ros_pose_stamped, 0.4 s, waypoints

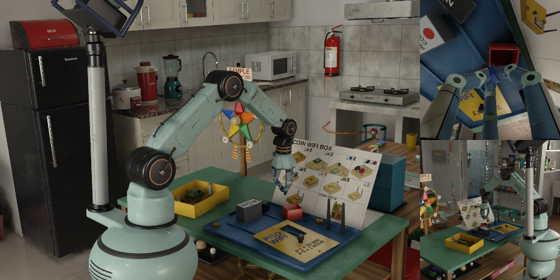R 580 -73 130, 0 0 -100, 48 -88 0, 2, tips 0 -5 145, 14 8 145, -5 3 146. Base. Camera -834 -1096 804, 68 69 -26, 70 -71 -5
pose: {position: {x: 0.5796, y: -0.0732, z: 0.1296}, orientation: {x: -0.968, y: -0.250, z: 0.000, w: 0.000}}
gripper: {position: 0.0018}
thumb: {thumb_x: 0.0000, thumb_y: -0.0049, thumb_z: 0.1452}
index: {index_x: 0.0138, index_y: 0.0081, index_z: 0.1455}
middle: {middle_x: -0.0048, middle_y: 0.0033, middle_z: 0.1457}
base: {forward: 0.0000, left: 0.0000, turn_left: 0.000}

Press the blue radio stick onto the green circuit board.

pose: {position: {x: 0.5652, y: 0.0403, z: 0.1389}, orientation: {x: -0.963, y: -0.271, z: 0.000, w: 0.002}}
gripper: {position: 0.0401}
thumb: {thumb_x: 0.0000, thumb_y: 0.0238, thumb_z: 0.1225}
index: {index_x: -0.0214, index_y: -0.0125, index_z: 0.1134}
middle: {middle_x: 0.0303, middle_y: -0.0176, middle_z: 0.1086}
